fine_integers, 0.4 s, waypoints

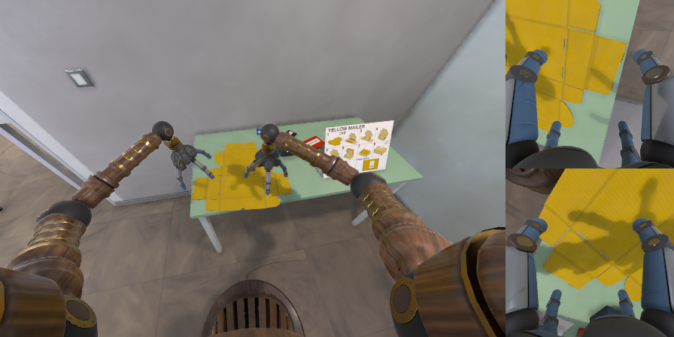R 693 -112 92, 0 0 -100, 100 -3 0, 195, tips 0 -109 179, 110 0 179, 0 110 179, -110 0 179. L 730 264 109, 0 -27 -96, -84 52 -15, 195, tips 0 110 179, 110 0 179, 0 -111 179, -110 0 179. Base. Camera 116 -4 815, 66 -4 -75, -6 -100 0
69253,-11211,9182,22530,21886,-14,19540,0,-10940,17877,11004,33,17923,0,10974,17886,-10958,-17,17887,73001,26379,10857,14308,-26286,3622,19540,0,11028,17882,10954,25,17908,32,-11051,17912,-11011,19,17922,0,0,0

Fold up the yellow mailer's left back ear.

69242,-10235,9819,22550,21906,1,19540,0,-10899,17959,10943,42,17901,0,10998,17895,-10939,-17,17906,73391,26752,11759,13322,-26516,4119,19540,0,11024,17884,10943,33,17915,17,-11072,17899,-11002,19,17929,0,1,1
